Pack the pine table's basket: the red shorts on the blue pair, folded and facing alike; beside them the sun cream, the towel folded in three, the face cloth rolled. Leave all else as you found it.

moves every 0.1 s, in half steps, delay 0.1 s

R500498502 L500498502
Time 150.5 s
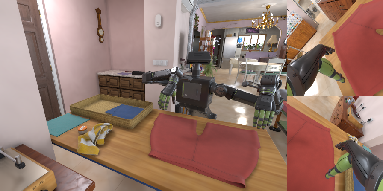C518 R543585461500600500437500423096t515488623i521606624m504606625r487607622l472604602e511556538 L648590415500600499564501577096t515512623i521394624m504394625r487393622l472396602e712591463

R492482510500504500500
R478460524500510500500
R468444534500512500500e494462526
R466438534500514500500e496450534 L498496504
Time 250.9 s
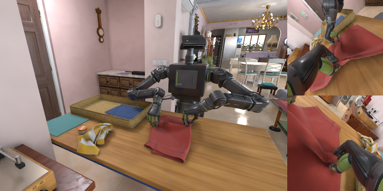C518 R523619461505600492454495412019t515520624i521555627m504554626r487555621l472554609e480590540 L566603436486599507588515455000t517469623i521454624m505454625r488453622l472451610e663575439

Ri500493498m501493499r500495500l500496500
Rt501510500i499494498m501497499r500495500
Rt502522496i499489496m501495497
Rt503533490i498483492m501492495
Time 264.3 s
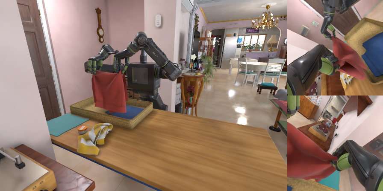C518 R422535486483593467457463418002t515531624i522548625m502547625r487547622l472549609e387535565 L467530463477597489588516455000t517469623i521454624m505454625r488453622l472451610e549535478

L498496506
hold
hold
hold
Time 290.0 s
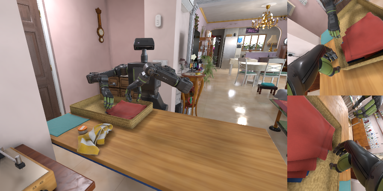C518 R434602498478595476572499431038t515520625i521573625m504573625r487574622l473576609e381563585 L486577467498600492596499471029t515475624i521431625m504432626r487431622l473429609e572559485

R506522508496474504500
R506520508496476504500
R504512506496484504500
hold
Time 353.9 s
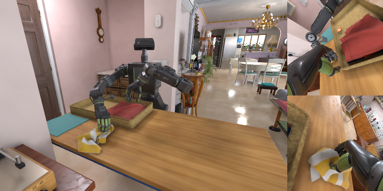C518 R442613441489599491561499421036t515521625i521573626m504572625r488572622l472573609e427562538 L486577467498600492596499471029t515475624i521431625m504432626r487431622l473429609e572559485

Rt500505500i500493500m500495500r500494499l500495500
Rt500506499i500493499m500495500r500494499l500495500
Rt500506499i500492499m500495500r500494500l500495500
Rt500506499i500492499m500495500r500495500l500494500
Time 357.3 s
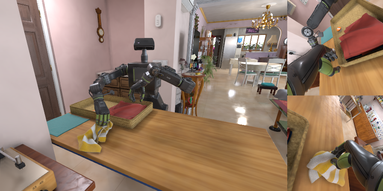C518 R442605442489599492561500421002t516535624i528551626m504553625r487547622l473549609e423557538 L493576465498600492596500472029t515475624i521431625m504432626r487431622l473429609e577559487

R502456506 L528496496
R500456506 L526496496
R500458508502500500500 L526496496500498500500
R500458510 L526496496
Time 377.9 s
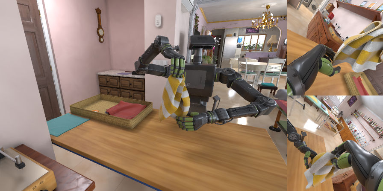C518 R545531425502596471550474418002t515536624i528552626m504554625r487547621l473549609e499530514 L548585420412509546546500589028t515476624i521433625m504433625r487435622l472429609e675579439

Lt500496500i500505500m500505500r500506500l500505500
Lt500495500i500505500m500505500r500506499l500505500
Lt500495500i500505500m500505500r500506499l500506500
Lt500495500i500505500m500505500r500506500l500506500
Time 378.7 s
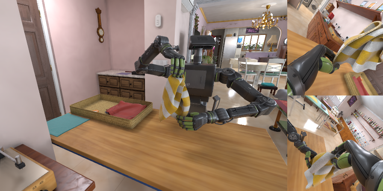C518 R545531425502596471550474418002t515536624i528552626m504554625r487547621l473549609e499530514 L548585420412509546546500589005t515465624i521444626m504446625r487450622l472442610e675579439

Lt500495500i500506500m500505500l501506500
Lt500493500i500506499m500506500l501505500
Lt500491499i500507498
Lt502483495i499509497m501506497
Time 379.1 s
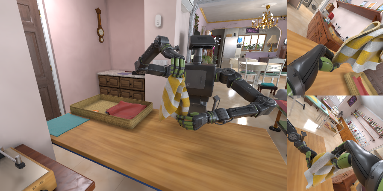C518 R545531425502596471550474418002t515536624i528552626m504554625r487547621l473549609e499530514 L548585420412509546546500589000t515464626i522448626m504449627r487453622l472450610e675579439

Lt503471488i498516493m501510494
Lt505462482i497521491m502512493
hold
hold
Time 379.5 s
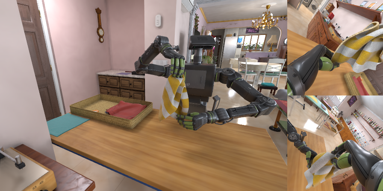C518 R545531425502596471550474418002t515536624i528552626m504554625r487547621l473549609e499530514 L548585420412509546546500589000t515461626i523450626m504450627r487453622l473451610e675579439

hold
hold
hold
hold
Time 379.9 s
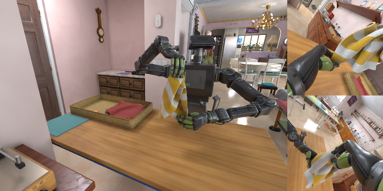C518 R545531425502596471550474418002t515536624i528552626m504554625r487547621l473549609e499530514 L548585420412509546546500589000t514461626i521450626m509450627r487453622l473451610e675579439

hold
hold
hold
hold
R498500504 L514480496492508494500
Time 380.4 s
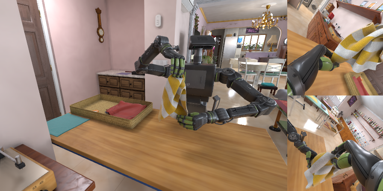C518 R545531425502596471550474418002t515536624i528552626m504554625r487547621l473549609e499530514 L548585420412509546546500589000t514461626i521450626m508450627r487453622l473451610e675579439

R494502506 L528464490484514486500e516488500
R494504508 L534456486482516484500
R494504510 L532456490482516484500
R492504508 L532458490482516484500
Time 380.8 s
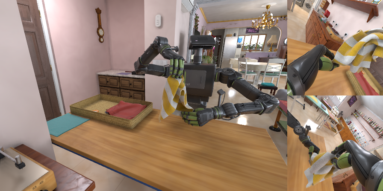C518 R544532426502596471550474418002t515536624i528552626m504554625r487547621l473549609e498531515 L554578417418522553555504584000t514462626i521450626m508450627r487453622l473451610e678576439

R492502508 L534456488482516484500
R492504508 L534458488482518484500
R492504508 L532458488482518486500
R492508510m500490496 L524458494480516490500
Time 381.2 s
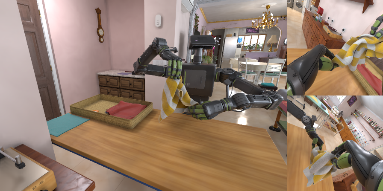C518 R542533427502596471550474418002t515536624i528552626m504554625r487547621l473549609e496532517 L562570414428539558565508575000t514462626i521450626m508450627r487453622l473451610e680570437

R492510510 L518458500476516494500
R492510510 L516458502474518496500
R494510512500498500500 L514458502476518498500
R494510512i491483493m502490495 L514458502476518498500
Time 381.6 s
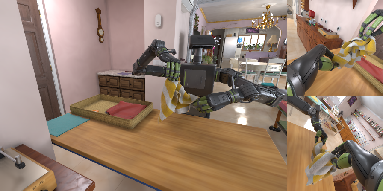C518 R541536429502596471550474418002t515536624i528551626m503553626r487547621l473549609e495534519 L566563413438552558575517564000t514461626i521450626m508450627r487453622l473451610e679565436

R494510510 L516460502476518496500
R494512510t504533485 L516458502474518496500
R492512512i494481491m501490495 L514460502476518498500
R492510512 L514458502476518498500e486470492
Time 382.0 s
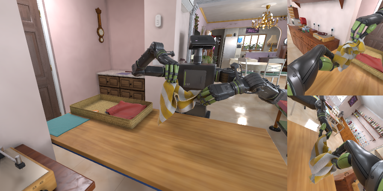C518 R539539430502596471551474418002t514536624i524552626m504553625r487547621l473549609e493536521 L570555413447564555583526550000t514461626i521450626m508450627r487453622l473451610e676561434

R494510510500498500500t505534485i495480491m500489495 L516458502476518496500
R494510510 L518460502476516496500
R492510510 L516460504474518498500
R492510512 L516458504474518498500
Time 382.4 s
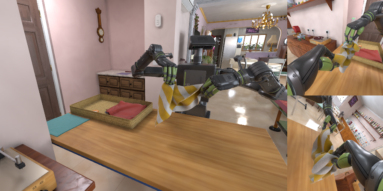C518 R538542432502596471552474418002t513536625i523553626m502553626r487547621l473549609e491538523 L574547413455575549589532533000t514461626i521450626m508450627r487453622l473451610e674554433

R494510510 L514462504478516496500
R496506508 L510476502486510498500
hold
hold
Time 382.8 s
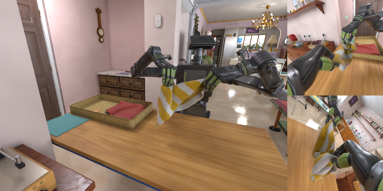C518 R536544434502596471551474418002t513536625i523553626m502553626r487547621l473549609e490540525 L577541413460581542592534520000t514461626i521450626m508450627r487453622l473451610e671549432

hold
L500498504
hold
hold
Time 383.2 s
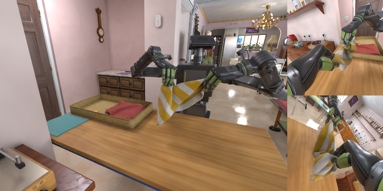C518 R537544434502596471552474418002t513536625i523553626m502553626r487547621l473549609e490540525 L577541413460581542592534520000t514461626i521450626m508450627r487453622l473451610e671549432

hold
hold
hold
hold
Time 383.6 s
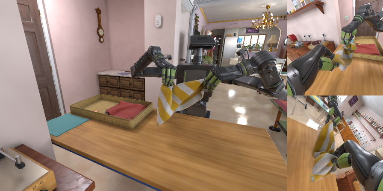C518 R537544434502596471552474418002t513536625i523553626m502553626r487547621l473549609e490540525 L577541413460581542592534520000t514461626i521450626m508450627r487453622l473451610e671549432

hold
hold
hold
hold
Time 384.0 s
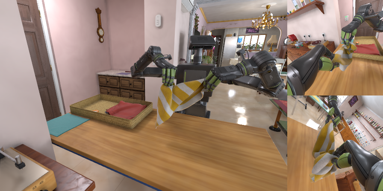C518 R537544434502596471552474418002t513536625i523553626m502553626r487547621l473549609e490540525 L577541413460581542592534520000t514461626i521450626m508450627r487453622l473451610e671549432

hold
hold
hold
hold
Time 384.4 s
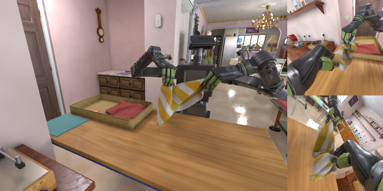C518 R537544434502596471552474418002t513536625i523553626m502553626r487547621l473549609e490540525 L577541413460581542592534520000t514461626i521450626m508450627r487453622l473451610e671549432

hold
hold
hold
hold
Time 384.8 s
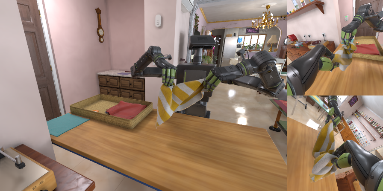C518 R537544434502596471552474418002t513536625i523553626m502553626r487547621l473549609e490540525 L577541413460581542592534520000t514461626i521450626m508450627r487453622l473451610e671549432

hold
R504498502 L500480508492508502500
R506500502 L500462514484518504500
R506500502500500502500 L500456516480522506500
R506502502 L498458518480522506500
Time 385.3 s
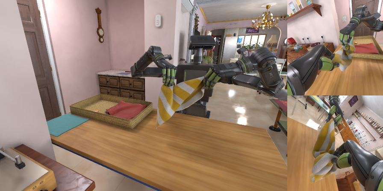C518 R537544434502596471552474418002t513536625i523553626m502553626r487547621l473549609e490540525 L577537414461583540592537512000t514461626i521450626m508450627r487453622l473451610e669548432

R508500502 L500456518480520506500
R508502504 L500456518480520506500
R506500504 L500458516482520504500
R506500502 L500458516482522504500
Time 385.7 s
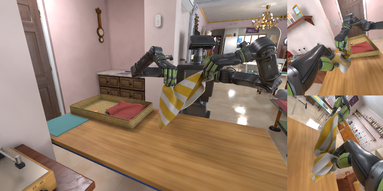C518 R539544434502596471552474418002t513536625i523553626m502553626r487547621l473549609e490540524 L577529417463587533591541492000t514461626i521450626m508450627r487453622l473451610e664543431

R508500500 L498460516482522506500e472468502
R510498500 L494462516482520508500e474466502
R510498502 L494462514484520508500
R510498502 L494464514484520508500
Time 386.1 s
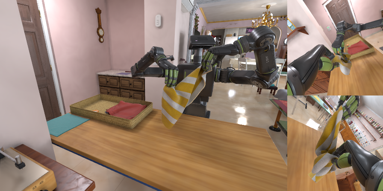C518 R540545433502596471552474418002t513536625i523553626m502553626r487547621l473549609e491540523 L576521419464589527586543472000t514461626i521450626m508450627r487453622l473451610e658536432

R510498502 L492464516484520508500
R508498502 L494462514484520508500
R508498500 L494462514484522508500
R510498500 L494466514484520506500
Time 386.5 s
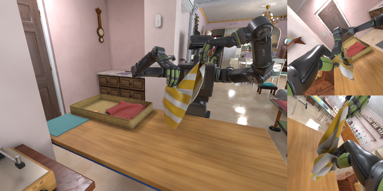C518 R542545433502596471552474418002t513536625i523553626m502553626r487547621l473549609e491539523 L574513421462590522578543455000t514461626i521450626m508450627r487453622l473451610e651530433

L496478510490512504500
L500490506
hold
hold
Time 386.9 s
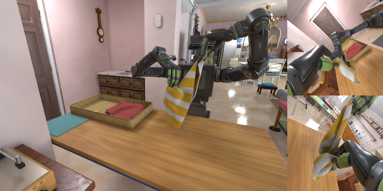C518 R543545433502596471552474418002t513536625i523553626m502553626r487547621l473549609e492539522 L573509423461590518572542445000t514461626i521450626m508450627r487453622l473451610e647525435

hold
hold
hold
hold
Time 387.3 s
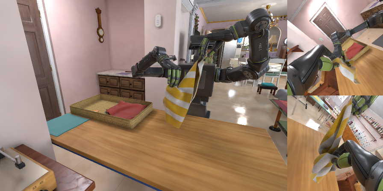C518 R543545433502596471552474418002t513536625i523553626m502553626r487547621l473549609e492539522 L573509423461590519572542445000t514461626i521450626m508450627r487453622l473451610e647525435

Rt505527488i497485493m502494496r500505501l498504502
Rt503505497i499507501m501510500r499518502l496516503 L504496502
Rt502480500i499525500m501526500r498532501l498529502
Rt502471500i499525499m501529500r499531500l501530499
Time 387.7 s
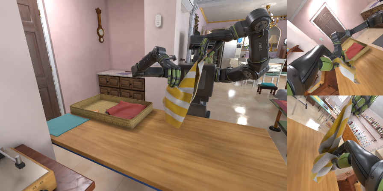C518 R543545433502596471552474418004t513537624i523555627m503555625r487553622l471554611e492539522 L573509423461590519572542445000t514461626i521450626m508450627r487453622l473451610e647525435

Rt502469500i498525497m501522499r501520498
R500498502500498500500t501486499i499513498m501510499r502510498l502511498
Rt500497500i499505500l501505499
Rl501503499
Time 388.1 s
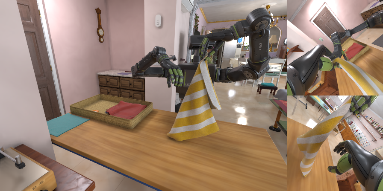C518 R543545433502596471552474419062t516508624i521584625m504584625r487583622l472584610e492539522 L573508423461590519572542445000t514461626i521450626m508450627r487453622l473451610e647525435

Ri500499500
R502498504m500499500
L502498502
L502496502
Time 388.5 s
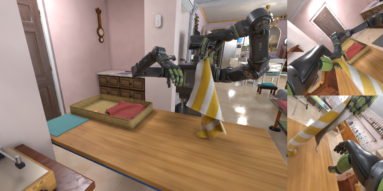C518 R543545433502596471552474419061t515509625i521584625m504585625r488585621l472587609e492539522 L573508423461590519572542445000t514461626i521450626m508450627r487453622l473451610e647525435

hold
hold
L504498502
R500498502 L504496502
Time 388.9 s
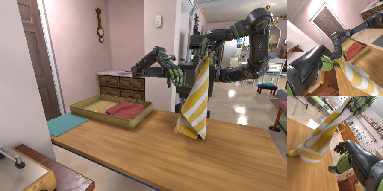C518 R543545433502596471552474419060t515509625i521584625m504584625r488585621l472587609e492539522 L573508423461590519572542445000t514461626i521450626m508450627r487453622l473451610e647525435

R490492508502502494500 L502492502
R474484516508504486500 L502482504
R464480522510506480500 L500478504
R462480524512506480500 L500476506
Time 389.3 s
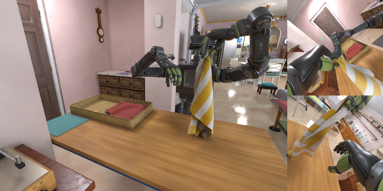C518 R541544434506596474550474417060t515509625i521584625m504584625r488585621l472587609e491540524 L574507422461590519572542445000t514461626i521450626m508450627r487453622l473451610e646524435

R462478524512506480500e490496520 L500476504
R464478522512506480500 L502476502
R468486520510508478500 L502482502
R476500516510510474500 L502488502
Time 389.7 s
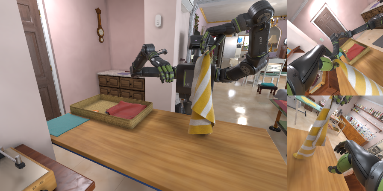C518 R533539439520596481542474413060t515509625i521584625m504584625r488585621l472587609e488540528 L574502423461590519572542445000t514461626i521450626m508450627r487453622l473451610e644519437

R482510512510510472500 L502492502
R484512510510510472500 L502494502
R484510512510512474500 L502494502
R484510512510512474500 L502494504
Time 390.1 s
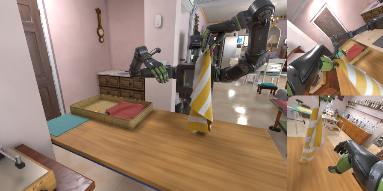C518 R528541442538591486530473408060t515509625i521584625m504584625r488585621l472587609e486544533 L574500422461590519572542445000t514461626i521450626m508450627r487453622l473451610e643517438

R484512514508512472500 L502494504
R484512514508512472500 L504492504
R484512512510512474500
R484512512510510474500 L502494502
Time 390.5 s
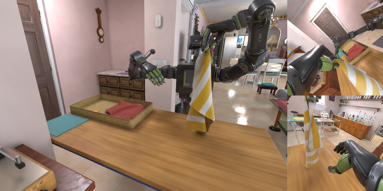C518 R525543445555582487516475404060t515509625i521584625m504584625r488585621l472587609e484549538 L574499423461590519572542445000t514461626i521450626m508450627r487453622l473451610e642516439

R484512512510510472500 L502494502
R484512512510512472500 L502494502
R484512514510512472500 L504494502
R484512514510512472500 L504492502
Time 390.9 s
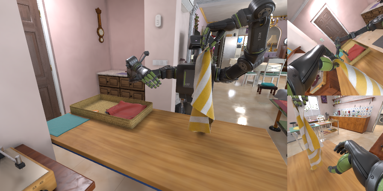C518 R522546447570570488503480402060t515509625i521584625m504584625r488585621l472587609e483554543 L573498422462590519572542445000t514461626i521450626m508450627r487453622l473451610e641515439

R486512512508512474500e496514528 L504492504
R486512514508512474500e496512530 L502494504
R486514514510512472500e496512532 L504494502
R486514514510510472500e498514528 L504494502
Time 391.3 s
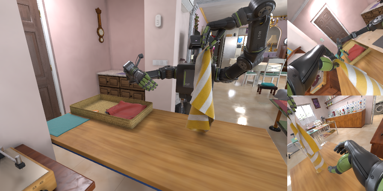C518 R518548450582555485490488401060t515509625i521584625m504584625r488585621l472587609e482557551 L573497423461590519572542445000t514461626i521450626m508450627r487453622l473451610e641514440

R486512514510510472500 L502494502
R486510512508512474500 L502494502
R492510510506508480500 L504496502
R498502506504504490500
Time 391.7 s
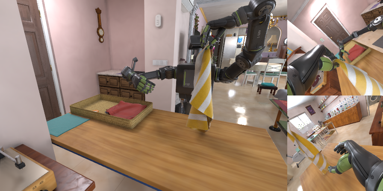C518 R515551452591538481480498402060t515509625i521584625m504584625r488585621l472587609e481560557 L573496423461590519572542445000t514461626i521450626m508450627r487453622l473451610e640512441

hold
hold
hold
hold
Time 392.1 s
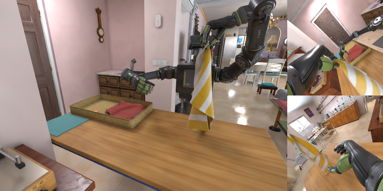C518 R515551453592534480479500402060t515509625i521584625m504584625r488585621l472587609e481561559 L573496423462590518572542445000t514461626i521450626m508450627r487453622l473451610e640512441

hold
R506496500 L508500504
hold
hold
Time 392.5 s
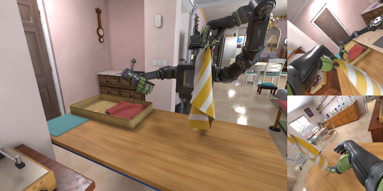C518 R515551453592534480479500402060t515509625i521584625m504584625r488585621l472587609e481561558 L573496423462590518572542445000t514461626i521450626m508450627r487453622l473451610e640513441

L504498502
hold
hold
hold
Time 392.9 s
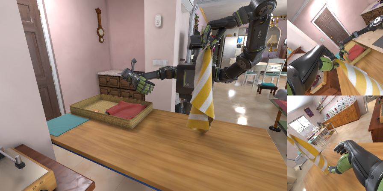C518 R515551453592534480479500402060t515509625i521584625m504584625r488585621l472587609e481561558 L574496423461590519572542445000t514462626i521450626m508450627r487453622l473451610e640513441

hold
hold
hold
hold
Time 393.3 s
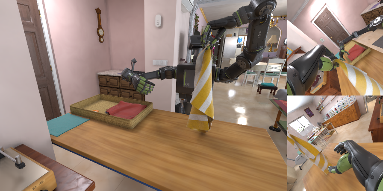C518 R515551453592534480479500402060t515509625i521584625m504584625r488585621l472587609e481561558 L574496423461590519572542445000t514462626i521450626m508450627r487453622l473451610e640513441

L504498502
hold
hold
hold
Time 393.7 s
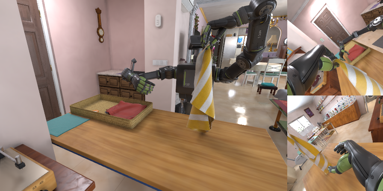C518 R515551453592534480479500402060t515509625i521584625m504584625r488585621l472587609e481561558 L574496423461590519572542445000t514461626i521450626m508450627r487453622l473451610e640513441

hold
hold
hold
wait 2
R518500504498512498500t500504500i500495500m500495500r500495500l500494500
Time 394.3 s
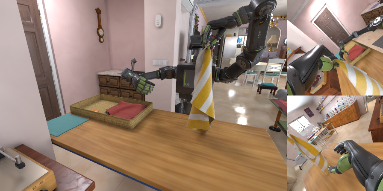C518 R515551453592534480479500402060t515509625i521584625m504584625r488585621l472587609e481561558 L574496423461590519572542445000t514461626i521450626m508450627r487453622l473451610e640513441

R534502508496524496500t500511500i500488500m500488500r500488500l500488500
R542504510496528496500t500511500l500494500
R542504510496528496500t500504500i500498500m500499500r500494500l500496500
R540502508496528496500t501513497i500494499m500497499r500497500l500498500
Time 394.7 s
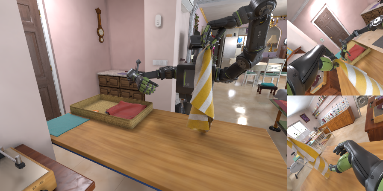C518 R520552453589532467465499406042t515517625i521574625m504574625r488576621l472577609e481559566 L574496423462590519572542445000t514462626i521450626m508450627r487453622l473451610e640513441

R540502508496528494500t500501500i500498500m500499500l500497500
R536500508496526494500t501511498i500492499m500495499
R534502508498520496500t500497501i500501501m500501501
R534502506498518496500m500500501
